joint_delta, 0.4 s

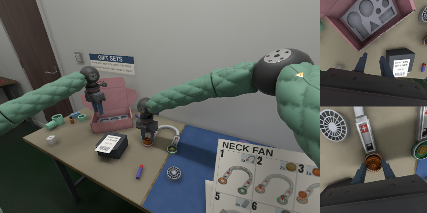R joints 110 -10 -119 85 -65 62 -96, 665 334 37, 0 0 -100, 0 -100 0, 43. L joints 37 79 -22 108 86 -107 13, 629 624 171, 0 0 -100, -17 -98 0, 36. Torso joints 564. Base. Camera 145 43 550, 82 34 -46, 38 -92 0

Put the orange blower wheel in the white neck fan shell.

R488496492495492493501494 L501498499498499499499500 B500500500
